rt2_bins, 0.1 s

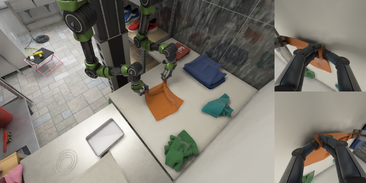R 353 -22 926, 14 50 -85, -23 85 47, 0, tips 0 -7 146, 12 5 146, -12 5 148. L 352 170 927, 15 -50 -85, 20 86 -47, 0, tips 0 7 145, 12 -4 146, -12 -5 147. Base. Camera 765 -378 1710, -47 32 -82, 59 81 -2

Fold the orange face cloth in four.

0 128 128 128 128 128 128 255 128 128 128 128 128 128 128 128 128 126 128 128 128 130 128 255 128 128 128 128 128 128 128 128 128 128 128 128
